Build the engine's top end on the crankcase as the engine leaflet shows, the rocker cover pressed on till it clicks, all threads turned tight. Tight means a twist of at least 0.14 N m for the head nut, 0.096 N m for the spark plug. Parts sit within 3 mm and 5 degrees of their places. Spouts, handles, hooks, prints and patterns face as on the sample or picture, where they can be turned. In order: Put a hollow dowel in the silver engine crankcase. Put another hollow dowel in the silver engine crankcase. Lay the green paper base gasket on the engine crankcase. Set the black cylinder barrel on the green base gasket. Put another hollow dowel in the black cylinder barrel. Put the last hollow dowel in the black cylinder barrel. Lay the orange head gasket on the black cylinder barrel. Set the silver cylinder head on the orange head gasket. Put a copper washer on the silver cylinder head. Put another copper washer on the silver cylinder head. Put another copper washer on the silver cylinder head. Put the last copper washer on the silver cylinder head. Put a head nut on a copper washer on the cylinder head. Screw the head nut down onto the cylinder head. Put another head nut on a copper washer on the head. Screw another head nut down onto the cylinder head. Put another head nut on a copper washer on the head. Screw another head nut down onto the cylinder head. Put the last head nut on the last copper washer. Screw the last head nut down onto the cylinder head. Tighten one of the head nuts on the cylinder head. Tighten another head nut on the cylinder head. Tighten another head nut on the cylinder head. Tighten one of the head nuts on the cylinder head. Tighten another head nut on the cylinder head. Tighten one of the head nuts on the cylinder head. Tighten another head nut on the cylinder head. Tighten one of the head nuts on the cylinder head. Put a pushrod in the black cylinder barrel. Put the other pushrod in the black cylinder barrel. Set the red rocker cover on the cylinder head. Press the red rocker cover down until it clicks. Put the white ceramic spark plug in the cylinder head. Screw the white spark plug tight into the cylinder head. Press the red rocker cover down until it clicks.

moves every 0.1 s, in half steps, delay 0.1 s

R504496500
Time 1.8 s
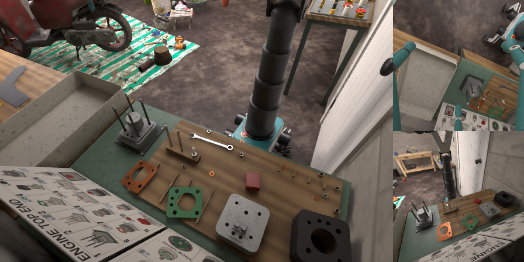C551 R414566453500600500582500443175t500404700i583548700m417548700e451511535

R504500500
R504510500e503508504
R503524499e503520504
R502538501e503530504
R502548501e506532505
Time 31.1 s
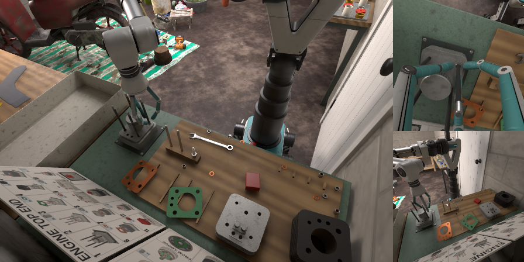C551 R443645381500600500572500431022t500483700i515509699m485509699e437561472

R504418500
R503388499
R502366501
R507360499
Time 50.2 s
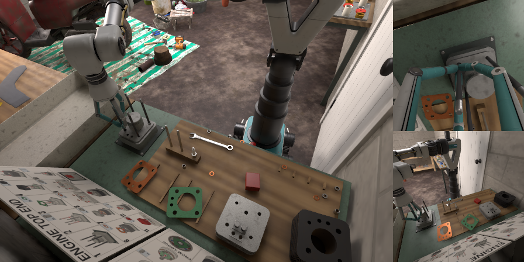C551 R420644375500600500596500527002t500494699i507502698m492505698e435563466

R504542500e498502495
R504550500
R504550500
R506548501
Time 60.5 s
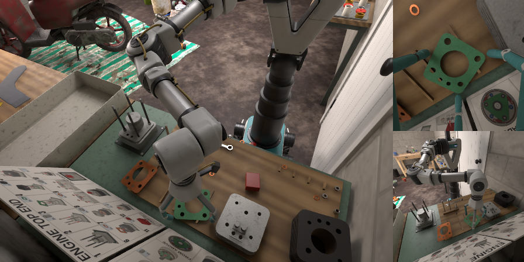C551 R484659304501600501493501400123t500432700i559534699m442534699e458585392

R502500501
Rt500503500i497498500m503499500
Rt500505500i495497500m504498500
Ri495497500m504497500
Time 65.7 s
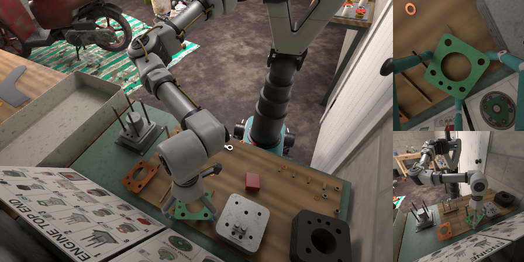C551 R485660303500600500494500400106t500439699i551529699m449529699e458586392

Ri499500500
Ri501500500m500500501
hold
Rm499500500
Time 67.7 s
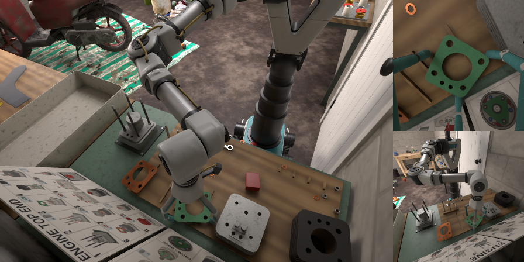C551 R485660303500600500494500400120t500434699i557533699m442533699e458586392

hold
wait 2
R503496499t500503500i496498500m504498500
R503496495i495497500
Rt500505500m504498500
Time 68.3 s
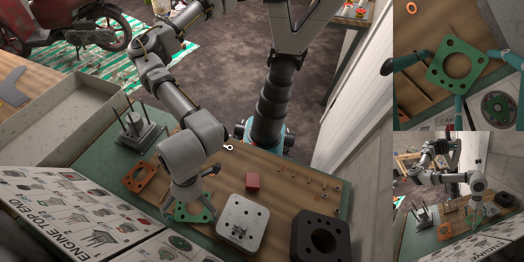C551 R484660304500600500494500400121t500433699i558533699m442533699e458586392

Rt500502500i496498500m504498500
hold
hold
Ri496499501
hold
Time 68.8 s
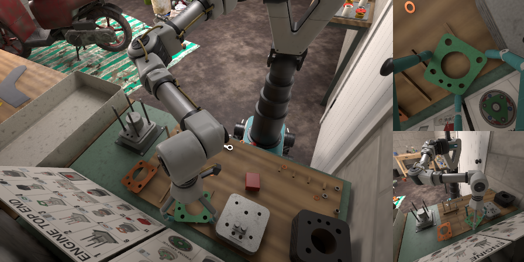C551 R484660303500600500494500400115t500437699i556531699m444531699e459586391

hold
R502492501
R502488501
R502484501
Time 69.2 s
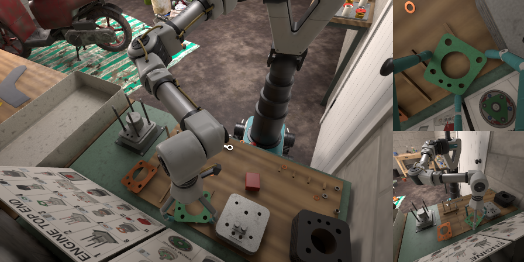C551 R485660303500600500494500400115t500437699i556531700m444531699e459586391

R503484504
R503488504
hold
hold
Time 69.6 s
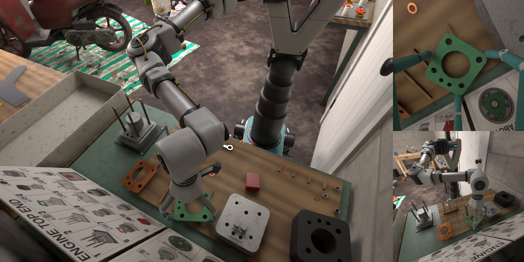C551 R484658303500600500494500400115t500437699i556531700m444531699e458585391

R502496501
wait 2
R504502502
R504506502
R504512502
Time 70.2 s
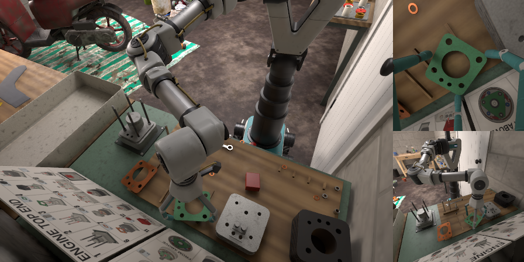C551 R484658303500600500494500400115t500437699i556531700m444531699e458585391

R502512501
Ri498500500m503500500
Rt500498500i500501500m501501500
Rt500497500i501502500m499501500
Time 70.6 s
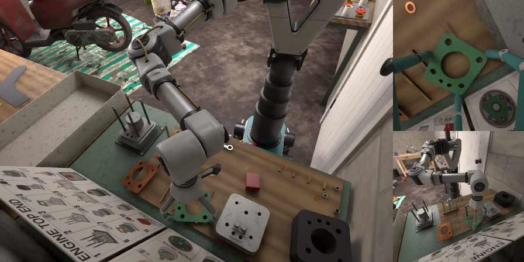C551 R484660303500600500494500400115t500437699i556531700m444532699e459586391

Rm499501500
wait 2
R503498499
Rt500503500i498499500m504499500
Ri497499500
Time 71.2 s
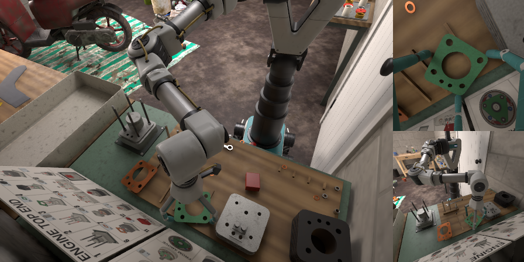C551 R484660303500600500494500400119t500434699i557533700m442533699e459586391

R503496499t500503500i496498500m505498501
Re500492496
hold
hold
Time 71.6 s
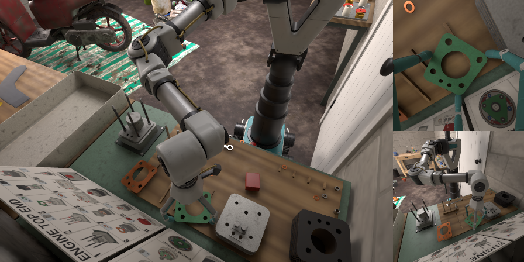C551 R485660302500600500494500400115t500437699i556532700m444532700e459586391

hold
hold
R502492501
R502486501
R502480501
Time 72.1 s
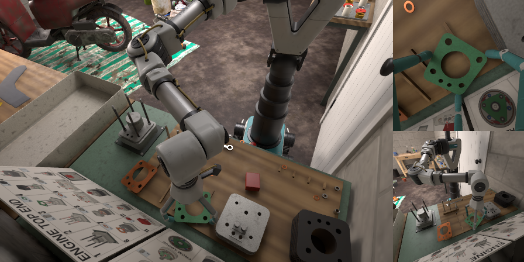C551 R484660302500600500494500400115t500437699i556531700m444532700e459585391

R504480502
hold
hold
R501494503
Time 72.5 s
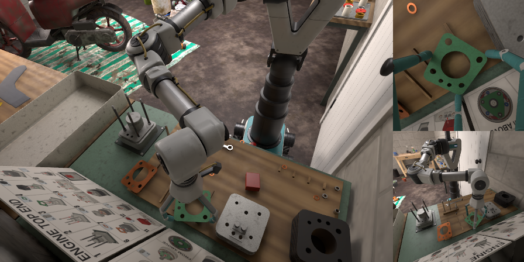C551 R485657302500600500494500400115t500437699i556531700m444532700e458584391

hold
hold
hold
R497486510500496500500
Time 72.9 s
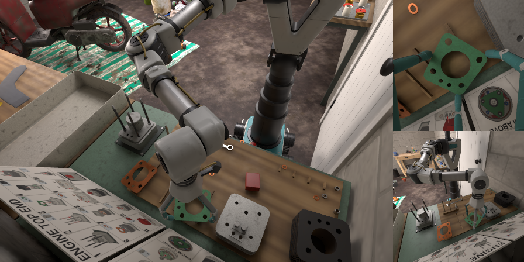C551 R484657303500600500494500400115t500437699i556531700m444532700e458584391

R488474523500490500500
R472450544500480500500
R459432562500470500500
R449416575500462500500
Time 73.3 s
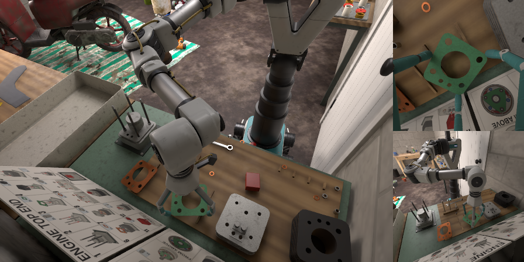C551 R482652306500600500501500400115t500437699i556531700m444532700e455582394

R446410582502458501500
R444406586502458501500
R443404588502458501500
R442408589502458501500
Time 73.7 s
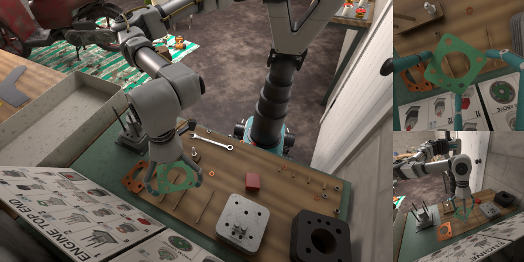C551 R473638319500600499523500403115t500437699i556531700m444532700e446576406

R440408588503456499500
R438416592503456499500e463454589
R437422595503456499500
R434430601500456500500
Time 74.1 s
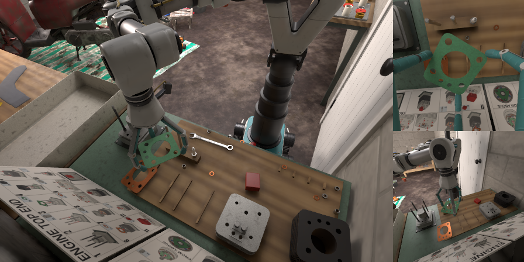C551 R462624334500600500546500411115t500437699i556531700m444532700e439569420

R430438603500456500500
R428446607500456500500
R427454609502458501500
R426458610502458501500
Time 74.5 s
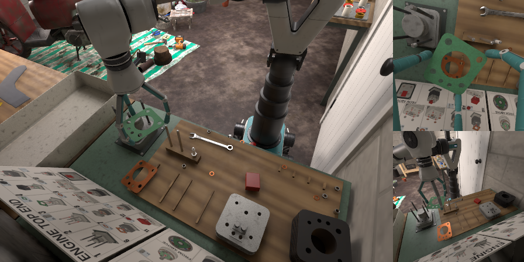C551 R451615351500600499567499425115t500437699i556531700m444532700e435564437

R426466610502458501500
R427476609502458501500
R434490601502462501500
R453510573500472500500
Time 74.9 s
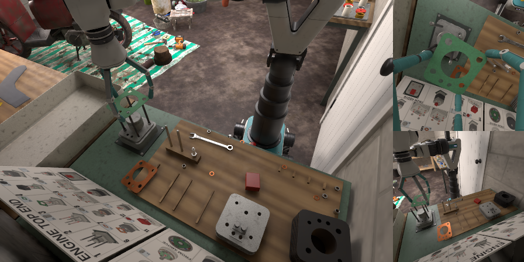C551 R438610368500600500582500443115t500437699i556531700m444532700e434560456

R474526541
R491526518502492501500
hold
hold
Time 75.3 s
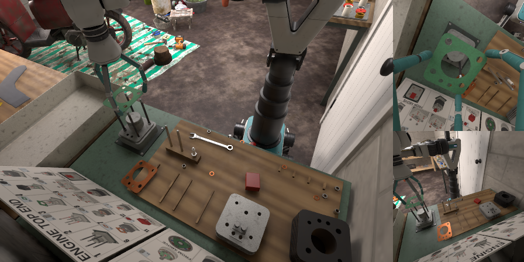C551 R433614376500600500587500452115t500437699i556531700m444532700e435559466

hold
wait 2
R503510499
R503522499
R500538500498500499500
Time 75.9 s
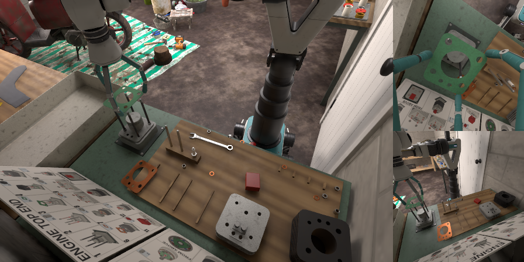C551 R433614376500600500588500452115t500437699i556531700m444532700e435559466

R500550500
R502564501
R504574502
R503578499
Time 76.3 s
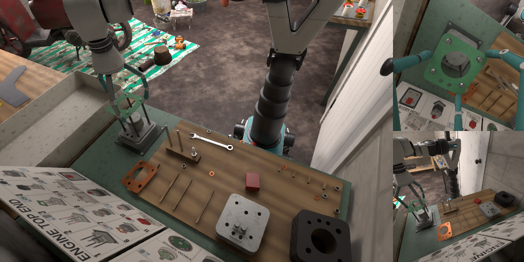C551 R433622376500600500588500452115t500437699i556531700m444532700e435560467

R504578502500500500500
R502570501
R504562502
R503554499
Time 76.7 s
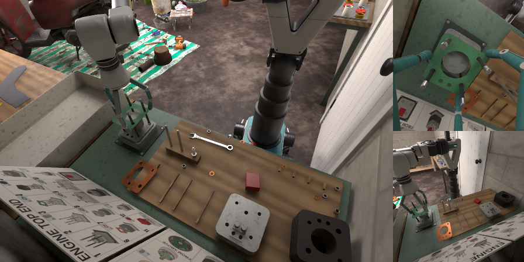C551 R433635376501600500588500452115t500437699i556531700m444532700e435561468

R504552502
R504548502
R504542502
R502526501
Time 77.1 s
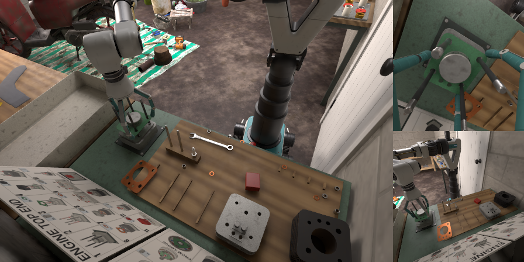C551 R433644375501600500588500452115t500437699i556531700m444532700e435563467

hold
hold
hold
R504502502
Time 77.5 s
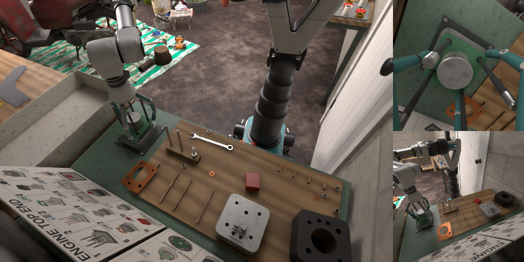C551 R433648375500600500588500452115t500437699i556531699m444532700e435563467

hold
R504502502
R502500501
Rt500499500i499500500m501500500
Rt500495500i502502500m498502500
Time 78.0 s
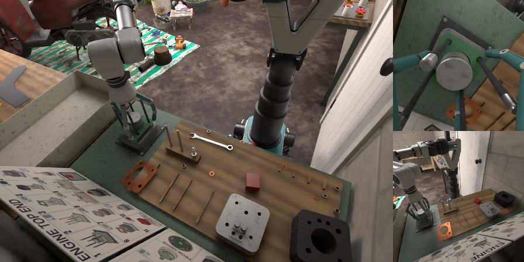C551 R433649376500600500588500452115t500437699i556531699m444532700e435563467

Rt500493500i503503500m496503500
Ri503503500m496503500
Ri502502500
R502496501i501501500
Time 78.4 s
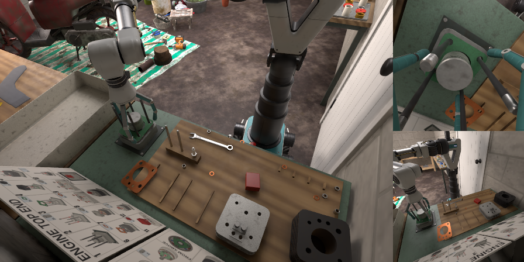C551 R433649376500600500588500452126t500431699i560535699m440534700e436563467

R502484501
R503470499
R503458499
R504454502
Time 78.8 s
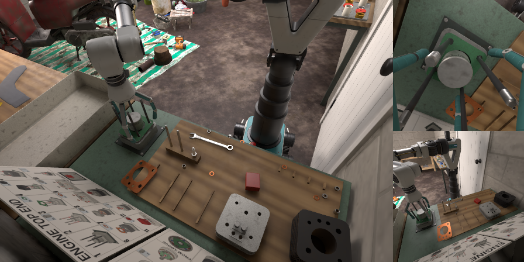C551 R433646375500600500588500452127t500431699i561535699m440535700e436563467

R504464502
hold
hold
hold
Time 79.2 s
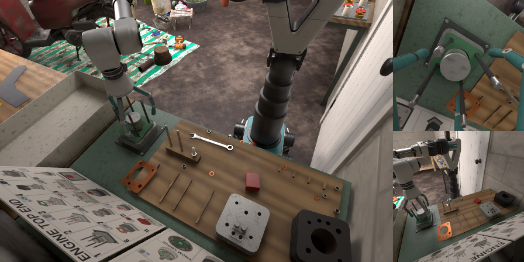C551 R433641376500600500588500452127t500431699i561535699m440535700e436562468

hold
R502480501
R502460501
R504424502
R506396505
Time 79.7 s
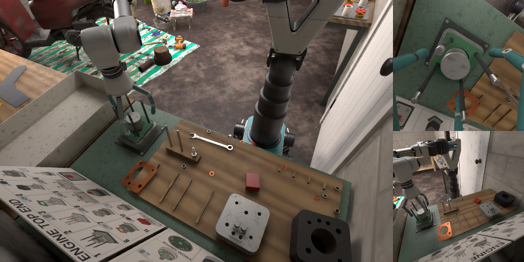C551 R433639375501600500588499452127t500431699i561535699m440535700e436562468

R519384524
R535390545500498500500t500503500i497498500m502499500
R553426575502494501500t500505500i493496501m506497500
R566468593502492501500t500520500i475486500m524486500e521474590
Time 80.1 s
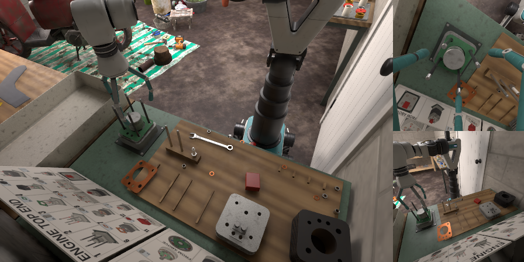C551 R435623378500600499588499452126t500431699i560535699m440535700e436559470

R565516592t500504500i496497500m503498500e528480594
R557554577500494500500t500495500i506503500m494503500
R538584552
R525600529
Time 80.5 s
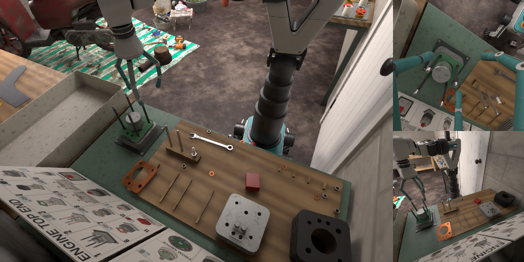C551 R445622392499600500589501455107t500439700i551529700m448530700e440555484

R511608513
R506608505
R503596504
R503576504
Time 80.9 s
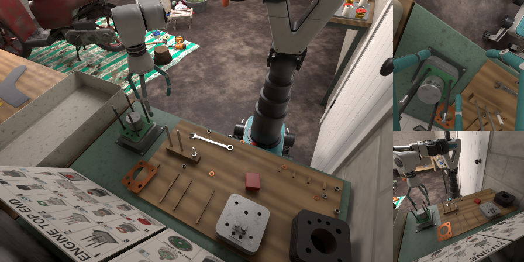C551 R447639395500600500590500456119t500434700i557533700m443533700e441555486

R502548501
R500522500
R497506501
hold
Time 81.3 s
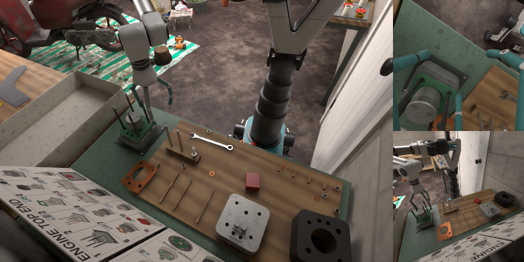C551 R447649396500600500590500456119t500434700i557533700m443533700e441556485

R497498501
hold
hold
R500496500
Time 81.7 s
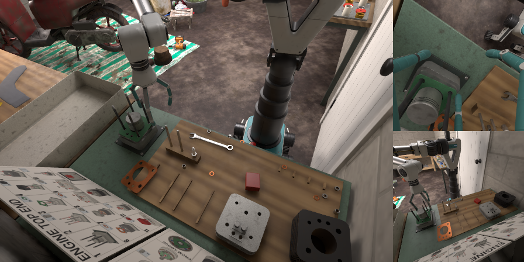C551 R446649396500600500590500456119t500434700i557533700m443533700e441556485

hold
R500496500
hold
R502498501
R506498501
R512494502
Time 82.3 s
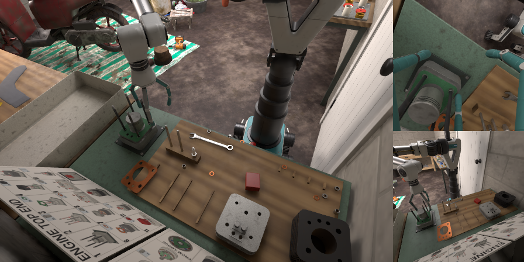C551 R446649396500600500590500456119t500434700i557533700m443533700e441556485

R512480502
R510464503
R506456501
R504458502
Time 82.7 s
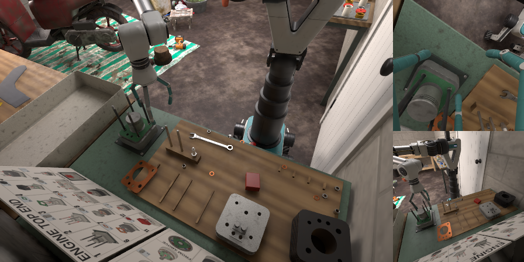C551 R447647396500600500590500456119t500434700i557533700m443533700e441555486

R504470500
hold
hold
hold
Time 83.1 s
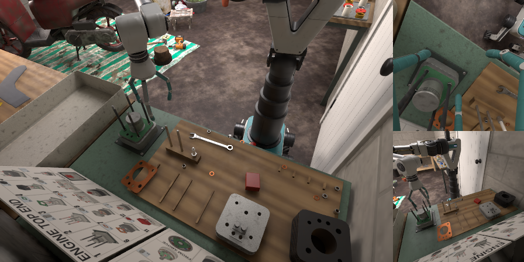C551 R448642396500600500590500456119t500434700i557533700m443533700e441555486

hold
R502478501
R503454499
R507416495500498500500
R518390487500492500500
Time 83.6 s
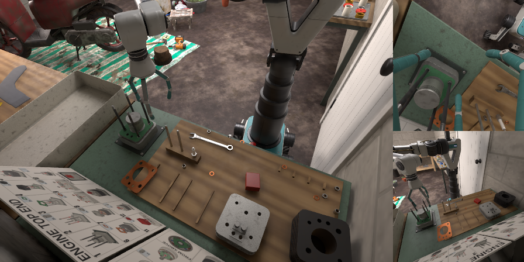C551 R447640396500600500590500456119t500434700i557533700m443533700e441554487

R536378469500482500500
R555382450500472500500t500496500i503502500m497502500
R575404431503462499500t500491500i508505500m492505500
R588430418503456499500t500487500i512507500m488507500
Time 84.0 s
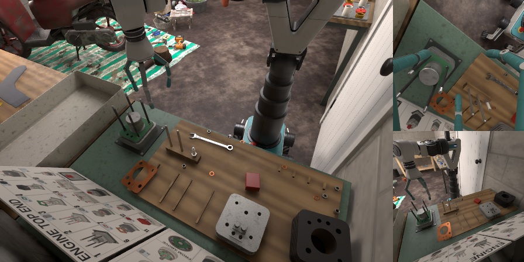C551 R452622391499600499593500463121t500433700i558533700m442533700e440555482

R596452410500452500500t500490500e473522366
R600464408500450500500i505503499m495503499e481514364
R600474408500448500500e490512359
R601480406500448500500
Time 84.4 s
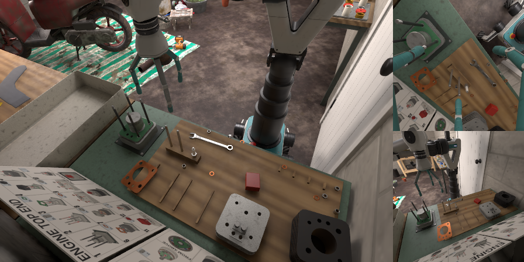C551 R466612377500600500599500488147t500420700i569540700m431540700e434559461

R601490406500448500500
R601494406500450500500
R601500406500450500500
R600508408498450499500e533504373
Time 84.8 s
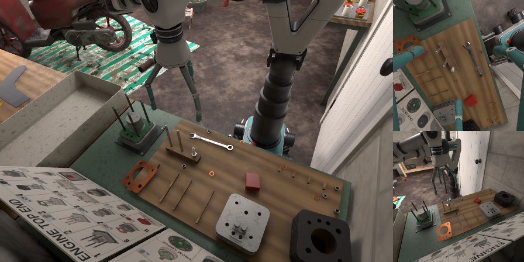C551 R482610362500600500598500517148t500420700i570540699m430540699e435562436

R600516408498450499500e537494382
R600520408498450499500e544496385
R600524408498448499500e550506386
R598528407498448499500e558514388
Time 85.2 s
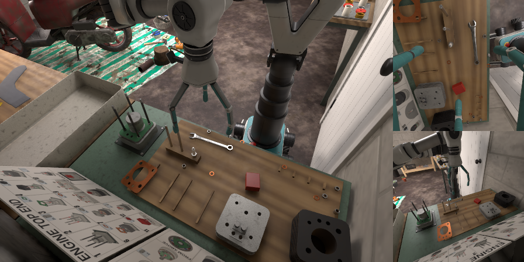C551 R497613346500600501590500544148t500420700i570540699m430540699e441562414

R598530407498448499500
R598530407497450501500
R600530408497450501500
R600530408497450501500
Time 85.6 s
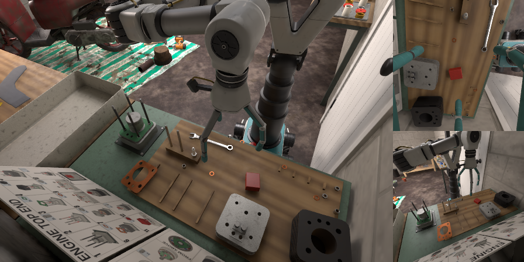C551 R513617330500600501573499568148t500420700i570540699m430540699e451564395

R600530408498448499500
R600530408498448499500
R600530408498448499500
R598530407497450501500e601504424
